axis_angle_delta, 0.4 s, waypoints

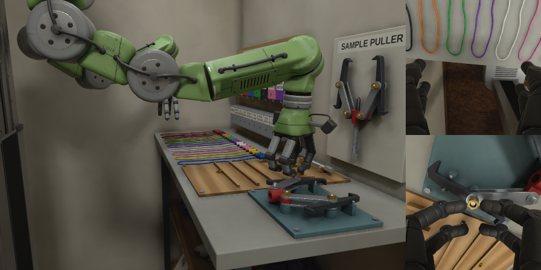R 545 -249 44, -3 6 -100, -91 -40 0, 15, tips 18 -16 130, 18 16 131, -18 15 131, -18 -15 131. L 393 355 119, 0 0 -100, 0 -100 0, 126, tips 18 74 147, 18 -74 147, -18 -74 147, -18 74 147. Base. Camera 153 -828 259, 30 94 -18, 95 -31 -1

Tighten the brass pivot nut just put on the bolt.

right position: -0.9 -1.0 0.0; rotation: 0.00 0.00 1.00 43.9; gripper: 1.6; thumb: 0.0 0.1 0.0; index: 0.0 0.1 0.0; middle: 0.0 0.0 0.0; ring: 0.0 0.0 -0.1
left position: 0.0 0.0 0.0; rotation: 0.16 -0.99 -0.02 0.1
base: 0.0 0.0 0.0
